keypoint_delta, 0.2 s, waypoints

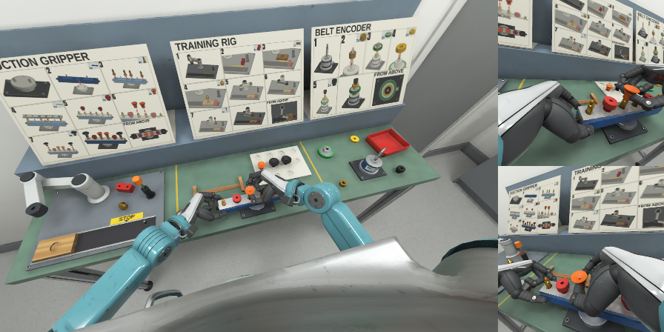R -3 529 273, -74 65 -16, -24 -3 97, 4, tips 18 33 106, 18 59 108, 6 45 63. L -86 571 248, 76 62 20, 25 0 -97, 17, tips 15 -25 124, 14 -69 125, 6 -45 63. Base. Head -14 54. Camera 616, 0 81 58, 100 0 0

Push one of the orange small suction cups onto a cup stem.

R500508500499500505501500496t500507496i502490495m500500500 L500499500496501513503501484t504464486i507536484m500500500 B499500500 E498499
